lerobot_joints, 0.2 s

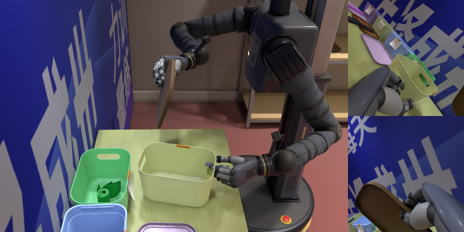R joints 75 9 -87 115 -9 -59 141, 457 227 254, 20 93 -31, 91 -5 41, 0, tips 16 40 123, 21 53 125, 5 52 124, -12 49 121, -28 50 110. L joints -39 -1 55 129 96 -37 23, 318 441 85, 87 -48 -11, -49 -87 0, 3, tips 15 -32 124, 16 -57 126, 6 -43 71, -10 -40 63, -21 -39 57. Torso joints 550. Camera 453 1259 814, -2 -83 -56, -100 2 1
{"right_j1.pos": 75.0, "right_j2.pos": 9.1, "right_j3.pos": -86.9, "right_j4.pos": 114.8, "right_j5.pos": -9.4, "right_j6.pos": -59.4, "right_j7.pos": 141.2, "right_grip.pos": 0, "right_thumb_x.pos": 15.8, "right_thumb_y.pos": 40.4, "right_thumb_z.pos": 123.4, "right_index_x.pos": 21.2, "right_index_y.pos": 53.2, "right_index_z.pos": 125.4, "right_middle_x.pos": 4.6, "right_middle_y.pos": 51.8, "right_middle_z.pos": 124.4, "right_ring_x.pos": -12.3, "right_ring_y.pos": 49.1, "right_ring_z.pos": 120.9, "right_little_x.pos": -28.1, "right_little_y.pos": 50.2, "right_little_z.pos": 109.6, "left_j1.pos": -38.5, "left_j2.pos": -1.4, "left_j3.pos": 54.8, "left_j4.pos": 129.1, "left_j5.pos": 96.4, "left_j6.pos": -37.2, "left_j7.pos": 22.6, "left_grip.pos": 3, "left_thumb_x.pos": 15.0, "left_thumb_y.pos": -32.0, "left_thumb_z.pos": 124.3, "left_index_x.pos": 15.9, "left_index_y.pos": -56.8, "left_index_z.pos": 125.6, "left_middle_x.pos": 6.4, "left_middle_y.pos": -43.4, "left_middle_z.pos": 71.3, "left_ring_x.pos": -9.8, "left_ring_y.pos": -40.0, "left_ring_z.pos": 63.3, "left_little_x.pos": -21.3, "left_little_y.pos": -39.3, "left_little_z.pos": 57.2, "t1.pos": 550.0}

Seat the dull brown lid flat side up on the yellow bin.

{"right_j1.pos": 75.8, "right_j2.pos": 7.2, "right_j3.pos": -89.1, "right_j4.pos": 112.5, "right_j5.pos": -16.8, "right_j6.pos": -55.8, "right_j7.pos": 139.0, "right_grip.pos": 0, "right_thumb_x.pos": 16.2, "right_thumb_y.pos": 59.3, "right_thumb_z.pos": 115.5, "right_index_x.pos": 19.7, "right_index_y.pos": 39.9, "right_index_z.pos": 119.4, "right_middle_x.pos": 4.8, "right_middle_y.pos": 48.5, "right_middle_z.pos": 122.4, "right_ring_x.pos": -11.8, "right_ring_y.pos": 46.5, "right_ring_z.pos": 119.5, "right_little_x.pos": -28.0, "right_little_y.pos": 50.2, "right_little_z.pos": 109.7, "left_j1.pos": -38.5, "left_j2.pos": -1.3, "left_j3.pos": 54.8, "left_j4.pos": 129.1, "left_j5.pos": 96.3, "left_j6.pos": -37.2, "left_j7.pos": 22.6, "left_grip.pos": 0, "left_thumb_x.pos": 15.2, "left_thumb_y.pos": -34.1, "left_thumb_z.pos": 123.8, "left_index_x.pos": 16.5, "left_index_y.pos": -54.4, "left_index_z.pos": 125.7, "left_middle_x.pos": 6.3, "left_middle_y.pos": -43.3, "left_middle_z.pos": 71.1, "left_ring_x.pos": -9.8, "left_ring_y.pos": -40.2, "left_ring_z.pos": 63.2, "left_little_x.pos": -20.6, "left_little_y.pos": -39.2, "left_little_z.pos": 57.9, "t1.pos": 549.8}
